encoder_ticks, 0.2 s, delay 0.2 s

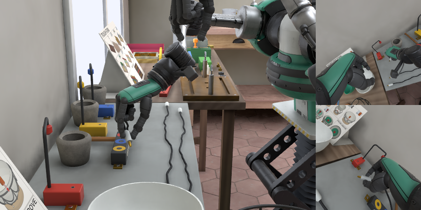R joints 105 2 -103 85 -132 59 -95, 547 182 975, 21 14 -97, 93 29 24, 3, tips 16 35 124, 16 60 126, 7 45 65, -10 43 58, -22 42 52. L joints 89 63 -32 118 80 -113 43, 418 271 1219, 0 0 -100, -100 0 0, 15, tips 15 -26 125, 15 -68 125, 6 -44 75, -10 -40 66, -21 -39 59. Torso joints 248. Base. Camera 580 1119 1343, -10 -95 -30, -99 11 -1
3245,2069,873,3015,545,2721,969,3,16,35,124,16,60,126,7,45,65,-10,43,58,-22,42,52,3062,2762,1682,3391,2959,765,2541,15,15,-26,125,15,-68,125,6,-44,75,-10,-40,66,-21,-39,59,248,0,0,2048

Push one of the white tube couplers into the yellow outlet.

3312,2093,827,3095,546,2751,850,0,16,41,122,17,52,123,7,45,65,-10,43,58,-21,41,51,3062,2762,1682,3391,2959,765,2541,14,14,-26,124,15,-67,126,6,-44,75,-10,-40,66,-21,-39,59,248,0,0,2048
